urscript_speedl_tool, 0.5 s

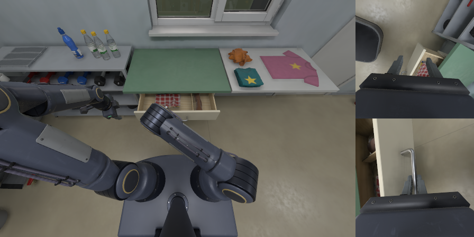R 0 814 445, 42 75 52, 1 57 -82, 12. L -339 569 364, 0 96 26, -34 -25 91, 60. Base. Head 0 60. Camera 1481, 0 87 50, 100 0 0

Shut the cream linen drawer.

speedl(in_tool([-0.016, -0.051, 0.032, 0.03, 0.00, 0.01]), a=5) # right
rq_move(242) # right
speedl(in_tool([0.000, 0.000, 0.000, 0.00, 0.00, 0.00]), a=5) # left
rq_move(116) # left
set_base([0.000, 0.000, 0.000])
set_head([0.00, 0.00])
